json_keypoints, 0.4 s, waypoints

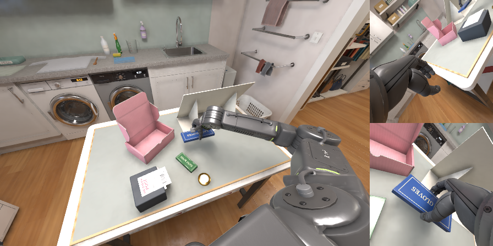R 499 -310 919, 0 -1 -100, 99 -17 0, 52, tips 13 9 105, 20 73 105, 5 73 105, -8 35 47, -18 35 43. L 347 351 951, 21 -15 -97, -79 55 -26, 28, tips 12 -19 105, 18 -60 105, 3 -60 105, -10 -60 103, -23 -62 91. Base. Head -28 42. Camera 126 -39 1402, 66 -35 -67, -47 -88 0
{"right": {"points": [499.5, -308.6, 1039.3, 463.7, -303.8, 919.3, 534.8, -316.1, 919.3], "thumb": [12.6, 8.7, 104.5], "index": [20.0, 73.5, 105.3], "middle": [5.4, 73.4, 105.2], "ring": [-8.5, 35.2, 47.0], "little": [-18.3, 35.2, 42.9]}, "left": {"points": [321.6, 369.1, 1066.8, 328.2, 364.6, 944.7, 366.4, 338.2, 957.1], "thumb": [12.4, -18.9, 104.5], "index": [18.2, -59.5, 105.1], "middle": [3.0, -59.6, 105.2], "ring": [-10.5, -59.6, 102.6], "little": [-22.8, -61.8, 91.4]}, "base": [0.0, 0.0, 0.000], "head": [-0.489, 0.733]}

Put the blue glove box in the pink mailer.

{"right": {"points": [541.8, -167.2, 1044.1, 515.5, -178.3, 924.0, 568.7, -156.8, 924.1], "thumb": [14.0, 30.7, 101.0], "index": [18.7, 63.6, 104.7], "middle": [5.1, 61.2, 103.3], "ring": [-8.6, 35.4, 46.7], "little": [-18.0, 35.3, 43.0]}, "left": {"points": [321.6, 369.3, 1066.7, 328.4, 364.6, 944.6, 366.1, 338.5, 957.0], "thumb": [12.5, -18.5, 104.4], "index": [18.2, -59.8, 105.0], "middle": [3.0, -59.7, 105.1]}, "base": [0.0, 0.1, 0.000], "head": [-0.487, 0.733]}
